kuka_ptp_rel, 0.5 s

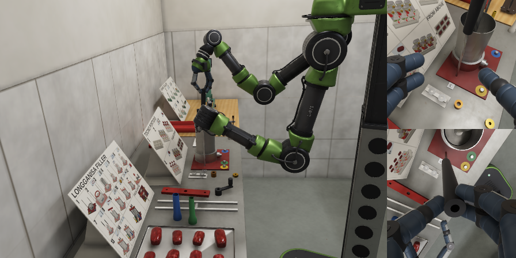R joints -18 44 99 23 -110 158, 615 -6 1211, -3 -3 -100, -57 -82 4, 10, tips 0 -14 144, 12 13 146, -12 14 146. L joints 13 5 115 75 -112 45, 542 124 1081, 60 -61 -51, -71 -70 0, 57, tips 0 38 146, 12 -36 147, -12 -37 146. Torso joints 687. Base. Camera -4 1304 1567, 43 -83 -36, -90 -44 -5

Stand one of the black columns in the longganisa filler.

R: PTP_REL {A1 -0.14, A2 -1.79, A3 -3.92, A4 -0.81, A5 3.22, A6 -1.59}
R: GRIP(0.0)
L: GRIP(57.5)
